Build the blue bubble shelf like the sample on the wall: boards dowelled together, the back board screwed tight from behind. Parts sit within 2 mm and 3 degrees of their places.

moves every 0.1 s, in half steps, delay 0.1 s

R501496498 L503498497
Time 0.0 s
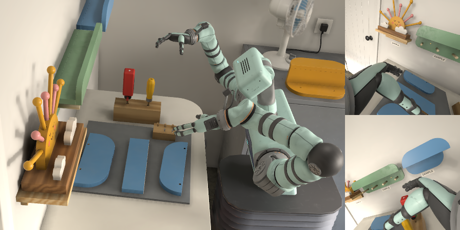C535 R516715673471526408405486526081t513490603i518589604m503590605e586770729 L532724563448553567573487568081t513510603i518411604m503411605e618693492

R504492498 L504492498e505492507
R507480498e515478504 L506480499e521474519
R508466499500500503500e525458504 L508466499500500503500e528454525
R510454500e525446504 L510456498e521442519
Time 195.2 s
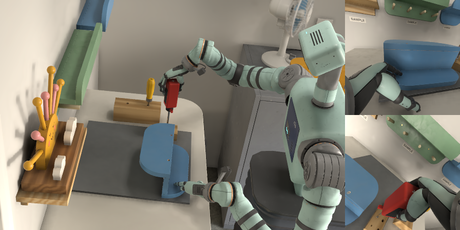C535 R520737626499599487400500507034t499516602i519560605m506565606e588737672 L540784556490564577599504510052t513505605i513417605m505463563e616779472

R500502500 Li493508500
R500502500
R500504497
hold
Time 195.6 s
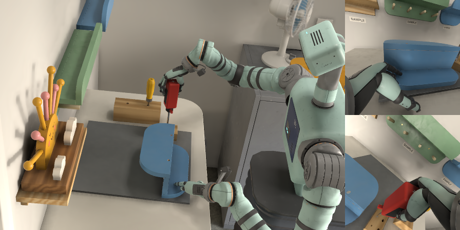C535 R520738626499599487400500507034t499516602i519560605m506565606e588738671 L540784556490564577599504510053t513505605i513416605m505463563e616779472

hold
R500504500
Li494509501
hold
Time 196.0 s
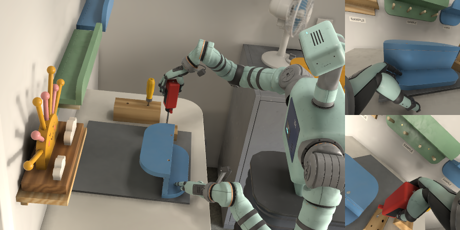C535 R520738626499599487400499507034t499516602i519560605m506565606e588738671 L540784556490564577599504510053t513505605i513416605m505463563e616779472

Li494510501
hold
hold
hold
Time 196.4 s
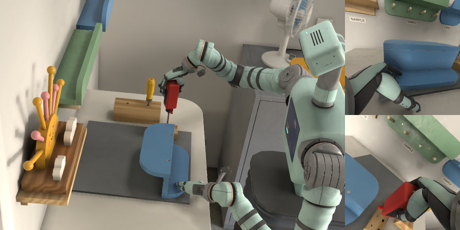C535 R520738626499599487400500507034t498516602i519560605m506565606e588738671 L540784556490564577599504510053t513505605i513416605m505463563e616779472

hold
hold
hold
hold
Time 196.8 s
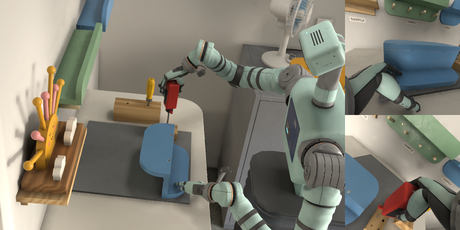C535 R520738626499599487400500507034t498516602i519560605m506565606e588738671 L540784556490564577599504510053t513505605i513416605m505463563e616779472

hold
hold
hold
hold
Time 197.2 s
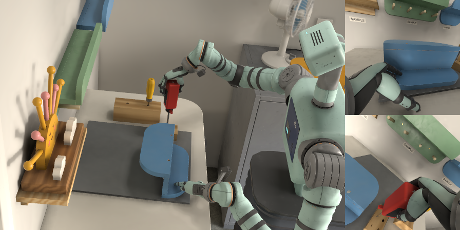C535 R520738626499599487400500507034t498516602i519560605m506565606e588738671 L540784556490564577599504510053t513505605i513416605m505463563e616779472

hold
hold
hold
hold
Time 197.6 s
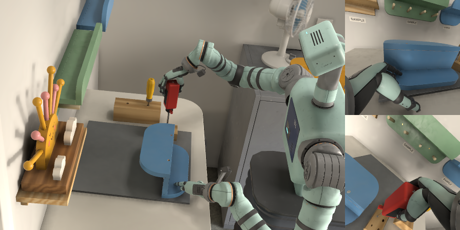C535 R520738626499599487400500507034t498516602i519560605m506565606e588738671 L540784556490564577599504510053t513505605i513416605m505463563e616779472

hold
hold
hold
hold
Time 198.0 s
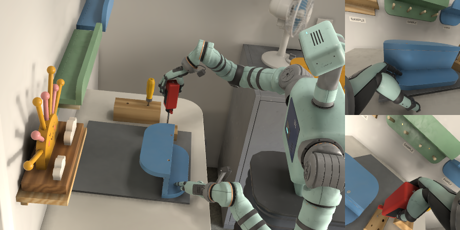C535 R520738626499599487400500507034t498516602i519560605m506565606e588738671 L540784556490564577599504510053t513505605i513416605m505463563e616779472

Li494510501
hold
hold
hold
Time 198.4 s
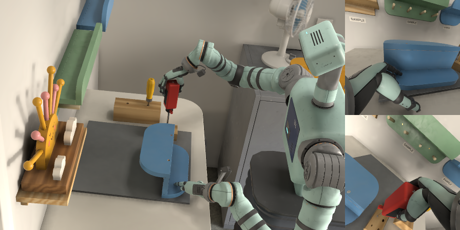C535 R520738626499599487400500507034t498516602i519560605m506565606e588738671 L540784556490564577599504510053t513505605i513416605m505463563e616779472

hold
hold
Li494510500
hold
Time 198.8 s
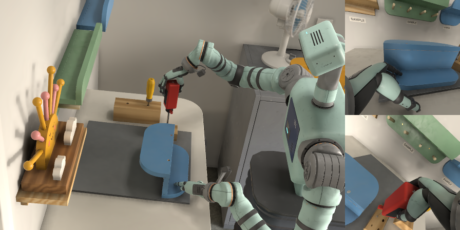C535 R520738626499599487400500507034t498516602i519560605m506565606e588738671 L540784556490564577599504510053t513505605i513416605m505463563e616779472

hold
hold
hold
hold
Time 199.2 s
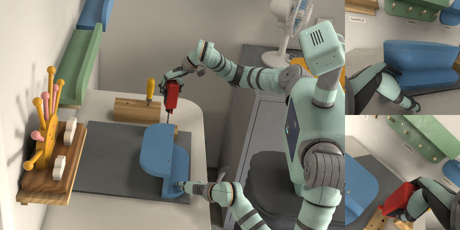C535 R520738626499599487400500507034t498516602i519560605m506565606e588738671 L540784556490564577599504510053t513505605i513416605m505463563e616779472

hold
hold
Li494511502
hold
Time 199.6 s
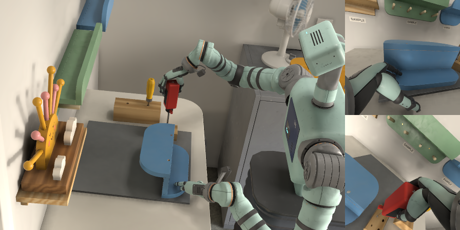C535 R520738626499599487400500507034t498516602i519560605m506565606e588738671 L540784556490564577599504510053t513505605i513416605m505463563e616779472

hold
hold
hold
hold
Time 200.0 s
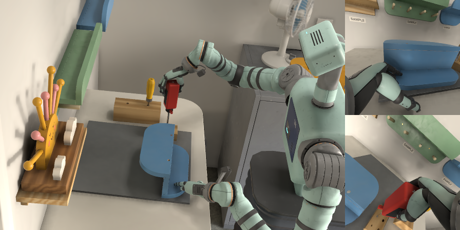C535 R520738626499599487400500507034t498516602i519560605m506565606e588738671 L540784556490564577599503510052t513505605i513417606m505463563e616779472

Li494510500
hold
Li494509500
hold
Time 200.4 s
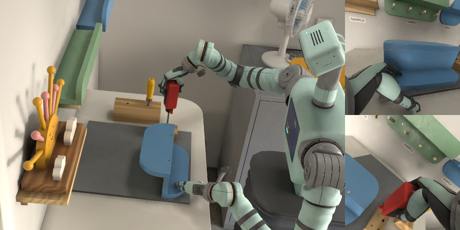C535 R520738626499599487400500507034t498516602i519560605m506565606e588738671 L540784556490564577599504510052t513505605i513417605m505463563e616779472

Li494510500
hold
hold
hold
